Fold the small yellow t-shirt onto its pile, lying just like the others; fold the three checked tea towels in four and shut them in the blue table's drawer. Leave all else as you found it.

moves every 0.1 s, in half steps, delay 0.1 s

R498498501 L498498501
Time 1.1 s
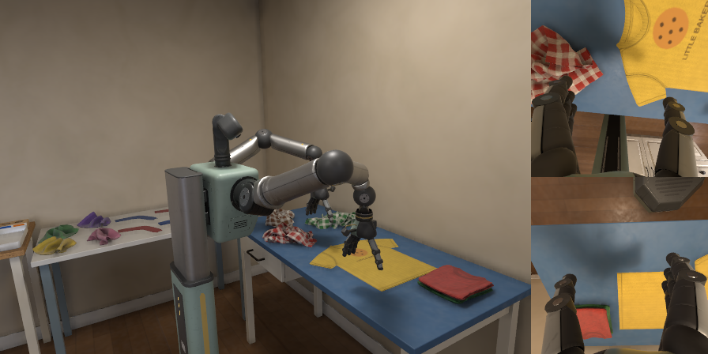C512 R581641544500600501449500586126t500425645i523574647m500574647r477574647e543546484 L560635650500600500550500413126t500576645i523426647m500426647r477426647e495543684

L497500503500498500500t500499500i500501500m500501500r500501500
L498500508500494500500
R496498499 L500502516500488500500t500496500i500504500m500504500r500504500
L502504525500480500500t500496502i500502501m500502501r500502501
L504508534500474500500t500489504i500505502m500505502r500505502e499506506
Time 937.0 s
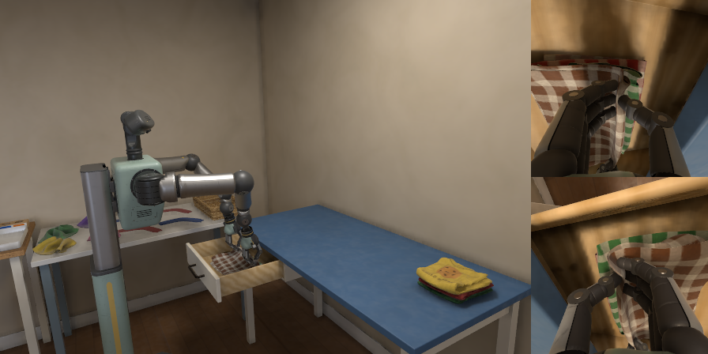C512 R477696662516598511410519461001t500495642i523506644m500514647r477508645e471579595 L453696709518598506587481545001t500507642i523490645m500488646r477491645e391579739

R514518501501496496500 L509520512
R509510498e499520498 L506512508
hold
hold
hold
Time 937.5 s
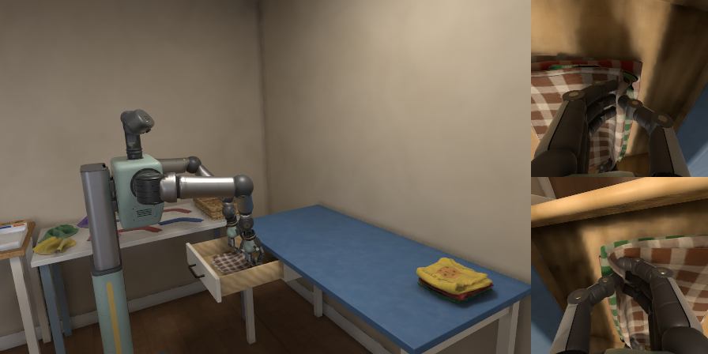C512 R479699663518598512411521459001t500495642i523506644m500514647r477508645e470582595 L455699711520598506587480546001t500507642i523490645m500488646r477491645e392581738

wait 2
R503502497500500498500 L499502506502500499500
R505504497 L501504506
R509508498501498494500 L503510507503500497500
R511512498502498492500 L506512510506500493500
R509510498501498494500 L504512509
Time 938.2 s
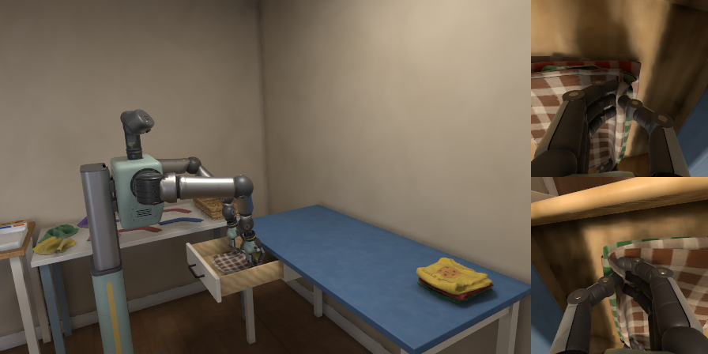C512 R481701664521597514413524458001t500495642i523506644m500514647r477508645e470584596 L457700711523597508586476545001t500507642i523490645m500488646r477491645e392582738

R505506497501498496500 L503508507503502497500
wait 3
R501500494
Rt500515491i500495498 Lt500486493i500507497m500510496r500507497
R501500494t500508496i500498500m500489497r500495499 L499500506t500489495i500506498m500509497r500506498
R501500496500502498500t500496501i500505502m500496499r500502501 L499500506502500499500t500490495i500505498m500508497r500505498
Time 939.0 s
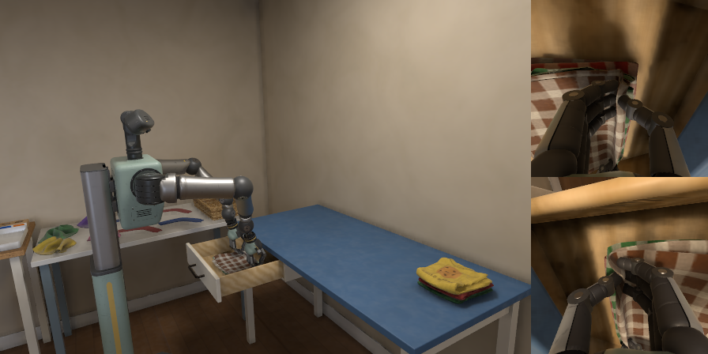C512 R482701664522596515414526456001t500495642i523506644m500514647r477508645e470584596 L457701712524597509586474545001t500507642i523490645m500488646r477491645e392583738

R503500497t500490503i500507503m500499500r500505502 L499500506t500496498i500503499m500505498r500502499
Rt500490503i500507502r500505501 L499500504t500505502i500498501m500499500r500497501
R500498498500502498500t500488502i500507501m500503499r500507500 L501500502500500498500t500510503i500495501m500496500r500494501
R500498500t500495501i500503500m500501500r500503500 L502500500m500497500
R500498500t500495500i500504500m500504500r500504500 Lt500510502i500494501m500495501r500493501
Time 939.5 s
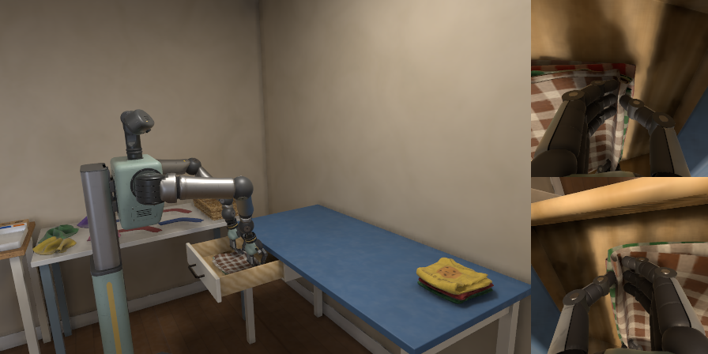C512 R483702664524596514414528457012t500484645i523514647m500514646r477514647e470584596 L458702713526596510585473545008t500512644i523487646m500486646r477487646e392583738

R500498500t500499500i500502500m500502500r500501500 L500498500502500499500t500504500i500498500m500498500r500498500
R500498500500500498500t500496500i500505500m500505500r500505500 L502498500t500505500i500496500m500496500r500496500
R500498500t500498500i500502500m500502500r500502500 Lt500502500i500498500m500498500r500498500
R502500500502500499500t500495500i500504500m500505500r500505500 L502498500t500505500i500495500m500495500r500495500
Rt500498500i500501500m500502500r500501500 L502498500500500498500t500502500i500497500m500498500r500498500
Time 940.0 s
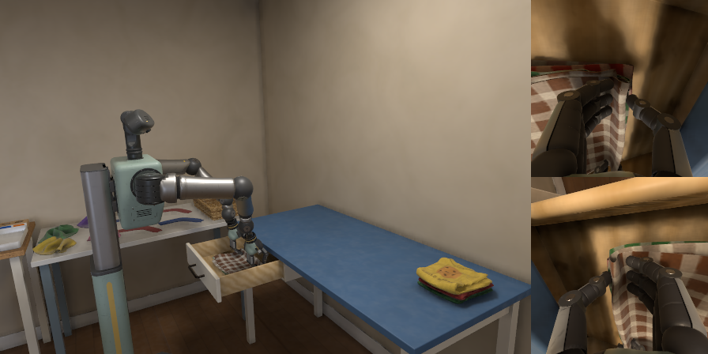C512 R483702665524596515414528457020t500480645i523519647m500518646r477518647e470584596 L459702713526596511585472545020t500520645i523482646m500482646r477482647e392583738

R502498499t500495500i500504500m500505500r500504500 Lt500505500i500495500m500495500r500495500
R500496498500500498500t500494500i500506500m500506500r500505500 L500498500t500506500i500494500m500494500r500495500
R500498500m500505500r500505500 Lt500507500m500495500r500495500
Lt500506500
R500498500t500497500 Lt500506500
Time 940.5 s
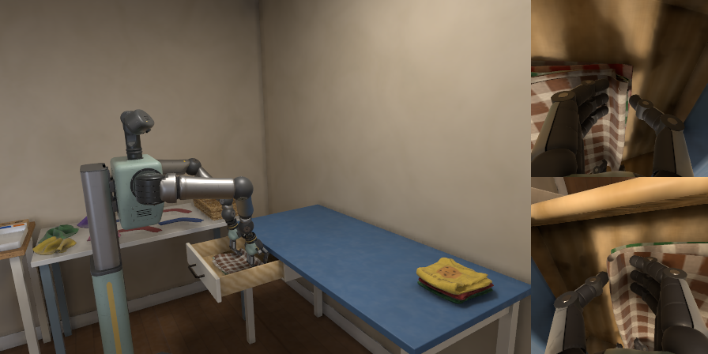C512 R484702665525595515414530458033t500474645i523525647m500525647r477524647e470585596 L459702713527596511585471545032t500525645i523475646m500475647r477475647e392584738

hold
hold
R500492500t500498499 L504490501t500504500
R498484500 L502484500
R495470497t500498499 L499468498
R491456494 L493454494
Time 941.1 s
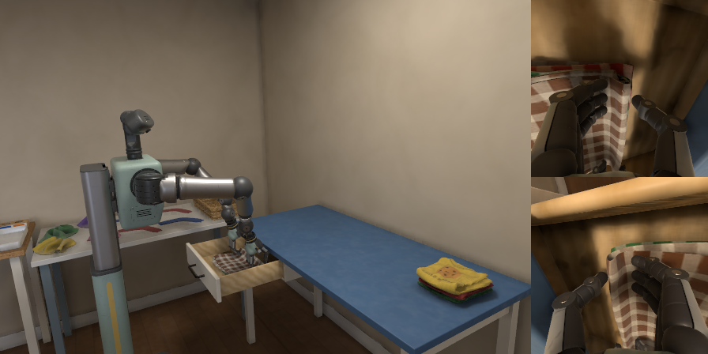C512 R483700665526595516415530458035t500473645i523526647m500525647r477525647e470583595 L458700713527596511585471545036t500528645i523474646m500475647r477475647e391582739

R484444488497500503500t500499500 L485440492499500504500
R480436481496500507500t500501501 L475434494496500507500t500499500
R479432475496500509500 L470432497496500509500t500497500
R478434470495500511500 L465432500496500509500
R479436468495500511500e504454474 L463434502496502509500e476452515
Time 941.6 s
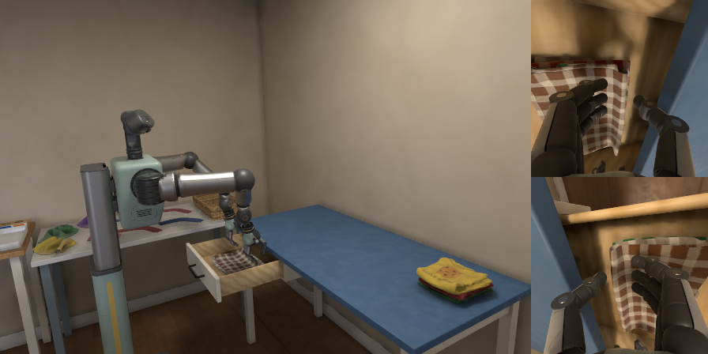C512 R479682660520597513413523457035t500473645i523526647m500525647r477525647e473572588 L452682712522597508586477545036t500528645i523474646m500475647r477475647e386571744

R479436466496500509500 L460436503495500511500
R477436466494500509500 L459436501495500511500
R477438466494500509500 L459438499496500509500
R475438467496500509500 L457438498496500509500
R473440465496500509500 L457438498496500509500
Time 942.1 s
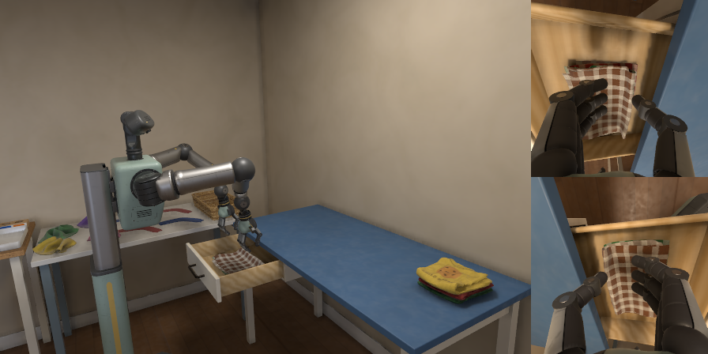C512 R473666651512599509411514456035t500473645i523526647m500525647r477525647e473560579 L441666713514599504588486546035t500527645i523474646m500475647r477475647e377560748

R472440463496500509500 L455440498496500509500
R472442463496500509500 L453442497496500509500
R473446465496500509500e494466474 L455446498496502507500
R475452467496500507500 L459452499496502507500
R481464475497500505500 L469464499497500505500
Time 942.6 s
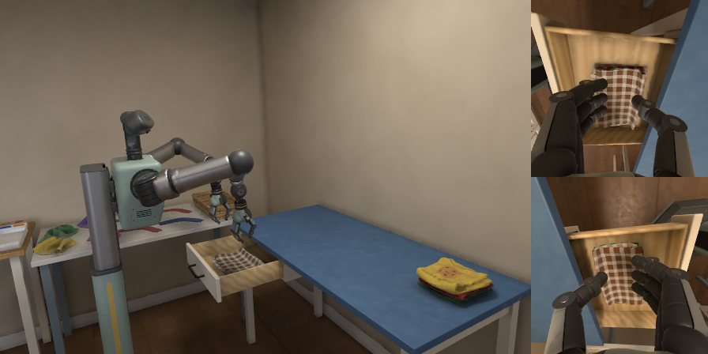C512 R466652642505600506411507455035t500473645i523526647m500525647r477525647e472551570 L430652713507600501589493545035t500527645i523474646m500475647r477475647e367553751

R487478485497500503500 L480478499
R492488492 L490488498499500504500
L496494499
hold
hold
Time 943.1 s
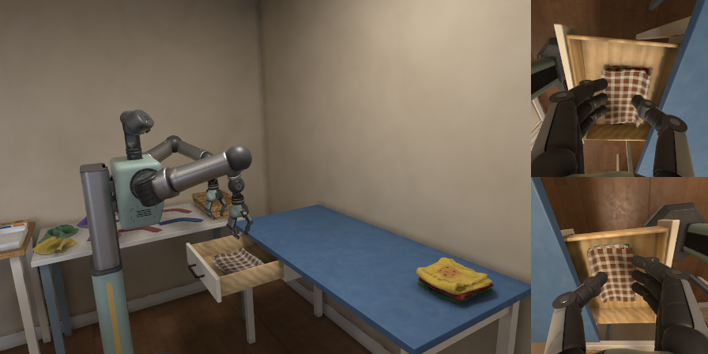C512 R464648639502600504411504455035t500473645i523526647m500525647r477525647e472549568 L426648713504600499589497546035t500527645i523474646m500475647r477475647e365551751

R499498498
hold
hold
R501500496 L501500496
hold
L500498498
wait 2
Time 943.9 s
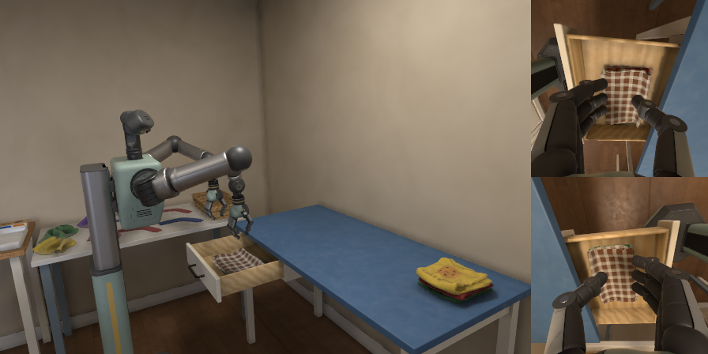C512 R464648639502600504411504455035t500473645i523526647m500525647r477525647e472549568 L427648712504600499589497546035t500527645i523474646m500475647r477475647e366551751

B499500500
B491500500
B478500500
B463500500
B452500500
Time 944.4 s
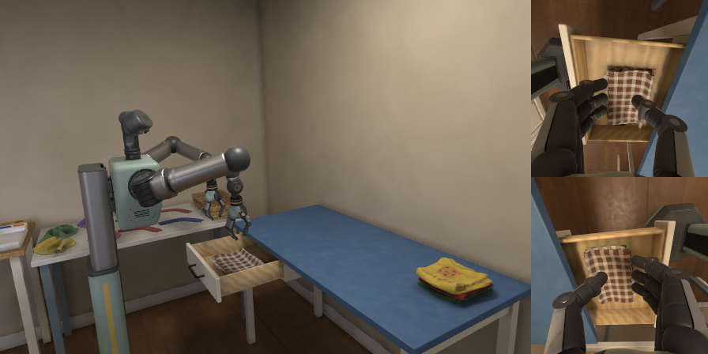C512 R458649635502600504411503455035t500473645i523526647m500525647r477525647e464549564 L420648709504600499589497546035t500527645i523474646m500475647r477475647e358551747

B444500500
B439500500
B440500500
B445500500
B453500500
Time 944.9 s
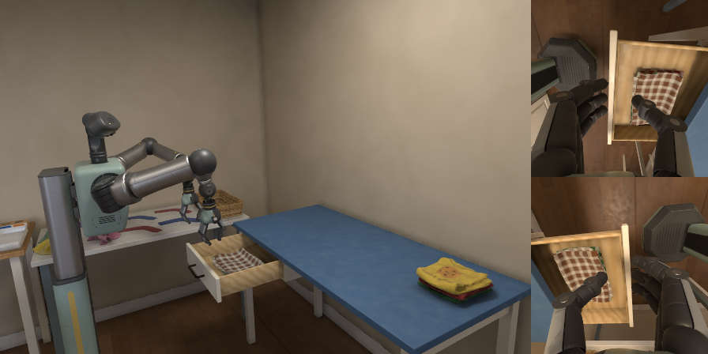C512 R428648621503600504411504455035t500473645i523526647m500525647r477525647e436549550 L391648694504600499589496546035t500527645i523474646m500475647r477475647e330551733

B464500500
B477500500
hold
hold
L504502501500500500500r500501500 B500500500
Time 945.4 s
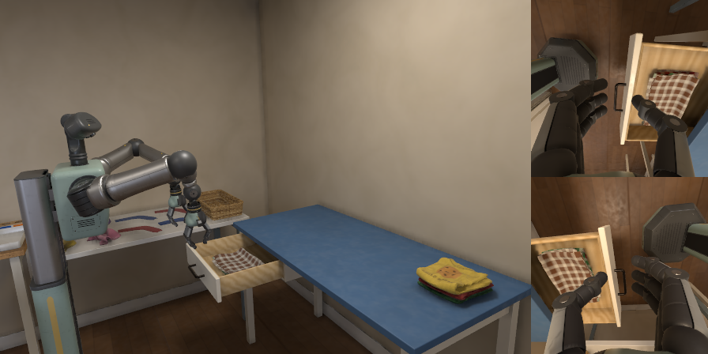C512 R419648616503600504411504455035t500473645i523526647m500525647r477525647e427549545 L382648690504600499589496546035t500527645i523474646m500475647r477475647e321552728

L499504498503500497500t500498500i500501500m500501500
L488506491504500493500t500494498i500503499m500503499r500503499
L486518489509500486500t500497500i500503500m500503500r500503500
L492536492513500480500t500497500i500501500m500501500
L494550492516500475500t500491498i500504499m500505499r500505499
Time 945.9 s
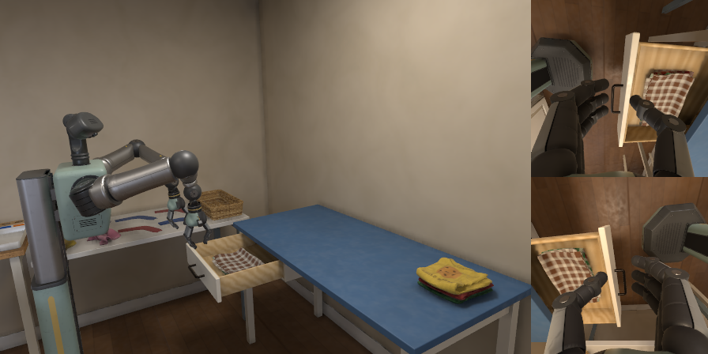C512 R418648616503600504411504455035t500473645i523526647m500525647r477525647e426549545 L381653689514599506588485545029t500524644i523477646m500477646r477477647e320554729

L492556490517498471500t500499500i500502500m500502500r500502500
L488558489517498473500t500497500i500504500m500504500r500505500
L484562490515500473500t500498501i500504501m500503501e512546503
L484564490512502474500m500504501r500504500e504562507
L484566490512500474500t500497500i500505500m500504500r500505500e493586511
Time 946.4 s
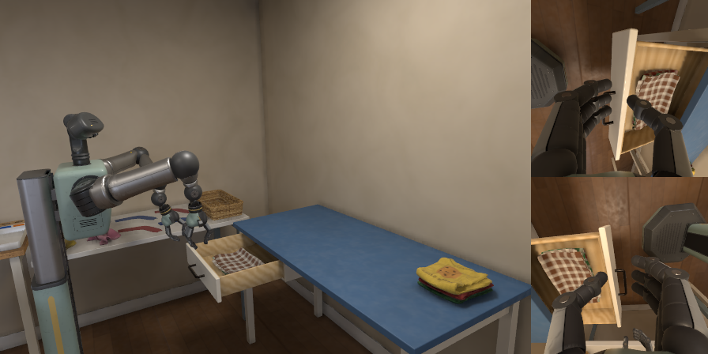C512 R419648616503600504411504455035t500473645i523526647m500525647r477525647e426549545 L379669687537591519581458541020t500519644i523481646m500481647r477483646e322567731

L485570492512500474500t500496500i500505500m500505500r500505500e482592508
L485570492512500474500i500505500m500505500r500505500e463590510
L489552495511500480500t500496500i500504500m500505500r500505500e455570510
L492536498509500486500t500496501i500505500m500505500r500505500e461542507
L497528497507500489500i500505500m500505500r500505500e479522503
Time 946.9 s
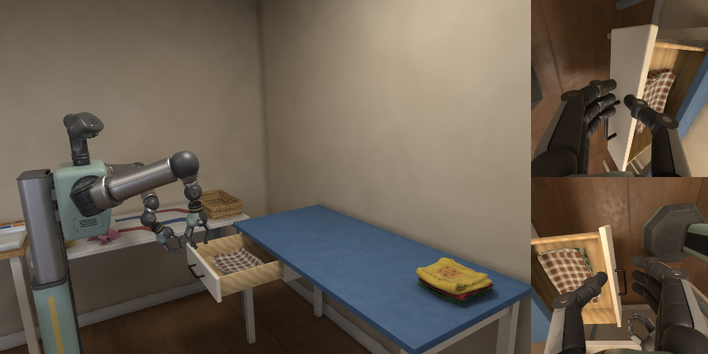C512 R419648616503600504411504455035t500473645i523526647m500525647r477525647e426549545 L376685685553580528571440537009t500515645i523488646m500488647r477490647e314587733

L497528493505500489500t500496500i500505500m500505500r500505500e517500496
L499528496505502489500t500495500i500505500m500505500r500505500e540494489
L505524503505502489500t500495500i500505500m500505500e523520489
L507524504505500489500t500495500e498554489
L505526503505500489500t500496498i500502499m500503499r500502499e491568488
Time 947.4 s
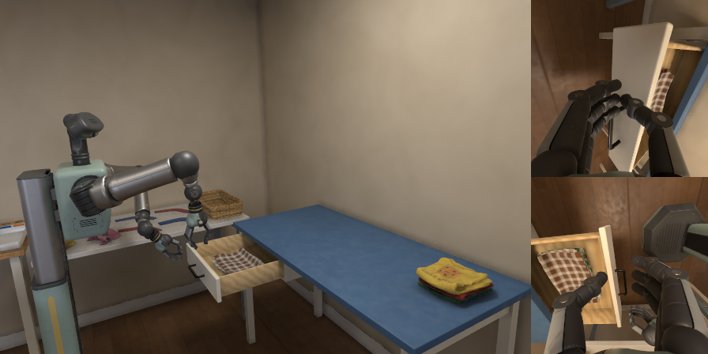C512 R419648616502600504411504455035t500473645i523526647m500525647r477525647e426549545 L376693685560574531566433534000t500509645i523495647m500494647r477496647e317593731

L505528505505500489500t500489495i500505498m500507497r500506498e502562482
L515534508505500487500t500493497i500503499m500506498r500504499e514556477
L522538509507500487500t500497499i500501500m500504499r500501500e517554473
L521530507507500489500e509546478
L512518503504500491500e498530489
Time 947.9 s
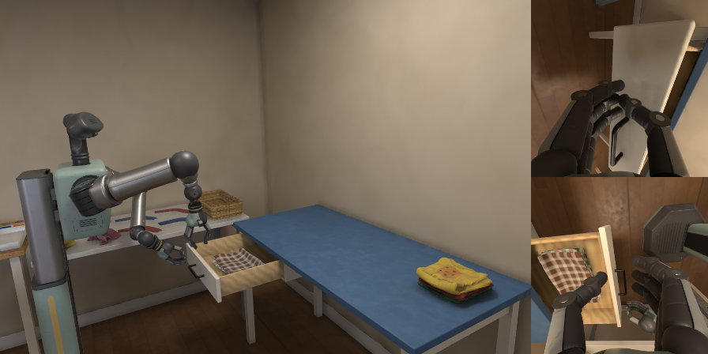C512 R419648616502600504411504455035t500473645i523526647m500525647r477525647e426549545 L380702688567566535559425530000t500507645i523498646m500493648r477499646e319608725

L504508501t500498499m500504498r500499500
hold
hold
hold
L500498500
L502498500e482504506
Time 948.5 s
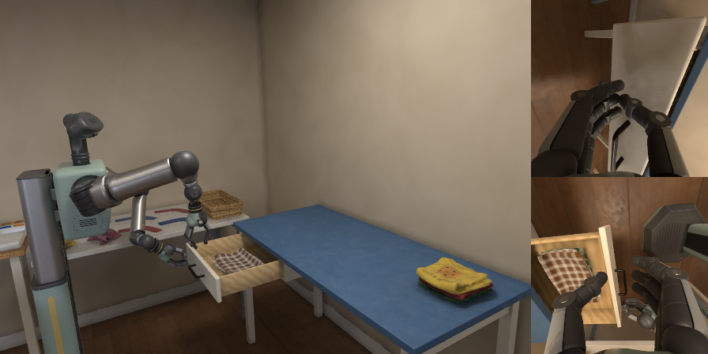C512 R419648616502600504411504455035t500473645i523526647m500525647r477525647e426549545 L381703688568564535557424529000t500508645i523498646m500494647r477498646e319610724

L507498504e478506505
L511500507e480504506
L517500508500500498500e483504504
L520500511501500496500e481504504
L528498513e481506502
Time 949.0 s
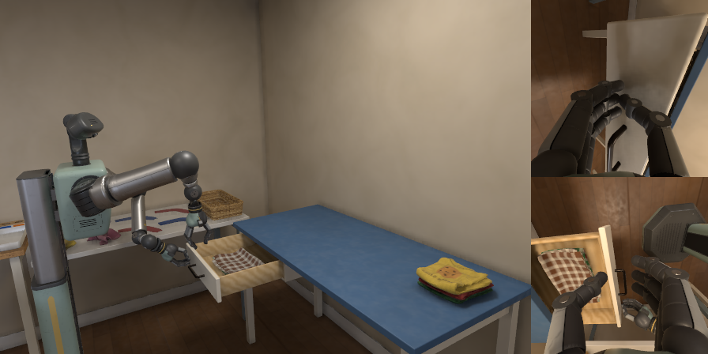C512 R419648616503600504411504455035t500473645i523526647m500525647r477525647e426549545 L385704691569563535556423529000t500508645i523497646m500494647r477498646e314611725

L532498514503500497500e477510503
L537498519t500501499m500504498e477514501
L542500522501500496500t500495497i500504498m500509496r500504498e480512499
L544500523501500496500t500488493i500508496m500514494r500508496e484512496
L544500523503500497500t500485491i500510495m500516493r500510495e495508497
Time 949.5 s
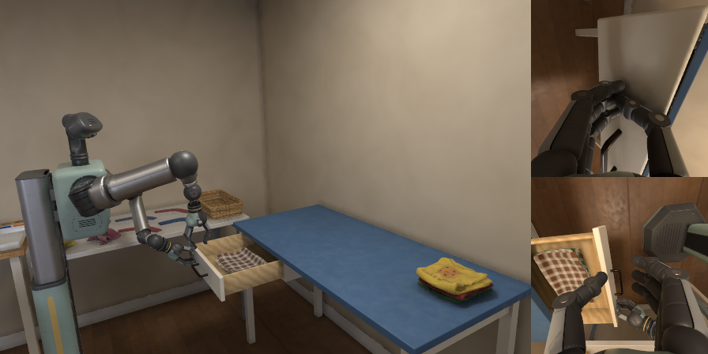C512 R419648616503600504411504455035t500473645i523526647m500525647r477525647e426549545 L393704695570561536555421528000t500502641i523499645m500491648r477499645e308614725

L544498523503500495500t500489494i500506497m500515494r500508497
L544496521t500493497i500503499m500513495r500505499
L542494520501500494500t500497499i500500501m500511496r500502500
L544494521501500494500t500500501i500497502m500509497r500499501
L544496521501498494500t500502501m500508497r500499501
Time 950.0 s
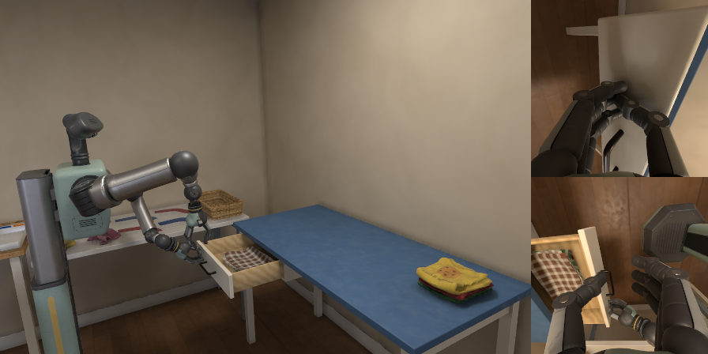C512 R419648616503600504411504455035t500473645i523526647m500525647r477525647e426549545 L403704700572559537552419526000t500502642i523501644m500491648r477501645e310615724

L544498521t500500501i500497501r500499501
L544498521503500497500
L544498521503500495500
L544498521
L542498520501500496500m500509497
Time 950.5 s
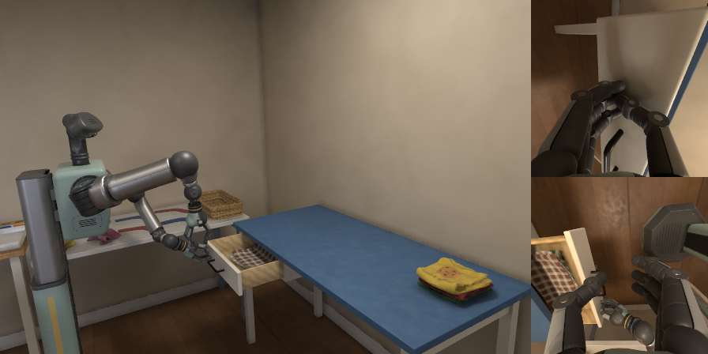C512 R419648616503600504411504455035t500473645i523526647m500525647r477525647e426549545 L412704705574556538550417525000t500502642i523498645m500490648r477501645e313616723

L542498520503500497500
L544498521503500495500
L544498521
L544500521501498496500
L543500518501498494500
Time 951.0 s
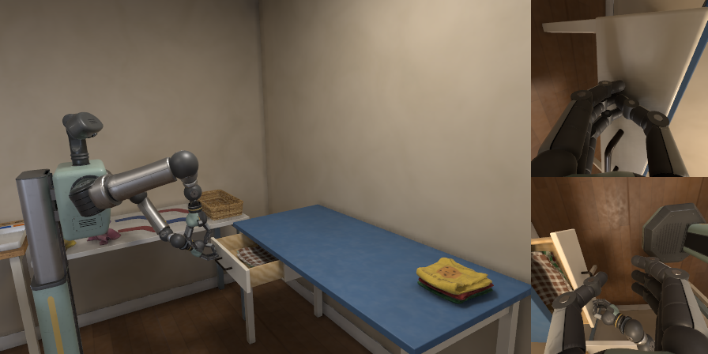C512 R419648616503600504411504455035t500473645i523526647m500525647r477525647e426549545 L422705710576553539547415524000t500502642i523498645m500490649r477501645e318617720

L543498518503500495500
L543498518503500497500
L544498521501500496500
L544498521501500494500
L543498518503500495500
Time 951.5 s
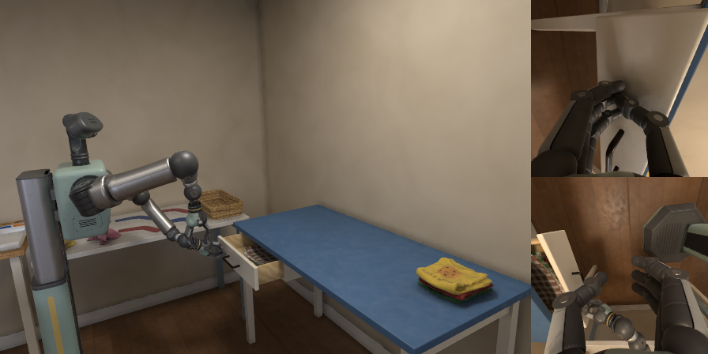C512 R419648616503600504411504455035t500473645i523526647m500525647r477525647e426549545 L432705715578549539544413523000t500502642i523498645m500490649r477501644e322619717

L543498518r500498501
L543498518503498497500t500499500i500501500
L545498519501498494500t500498499m500510496
L543498518501500494500i500502500r500499501
L543498518t500497499m500511496e535504475
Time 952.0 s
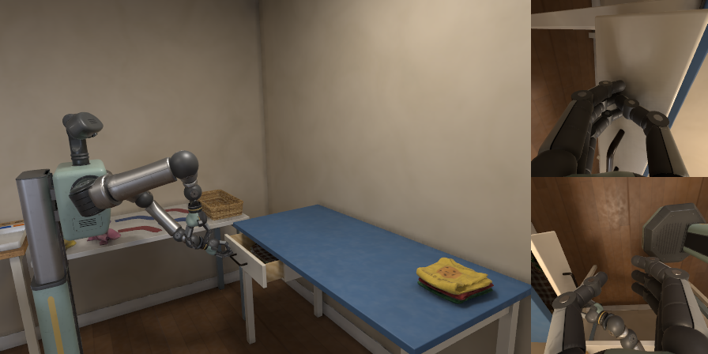C512 R419648616503600504411504455035t500473645i523526647m500525647r477525647e426549545 L441705719579546540541411521000t500502642i523499645m500490649r477501644e328621713

L543498518503500497500t500496498i500502499e535504473
L545496519503500495500t500495498m500511495r500499500
L543496518503500495500i500502499m500512495r500499500
L539496517t500494497r500500501
L536494515501500496500t500493496i500503499r500500501
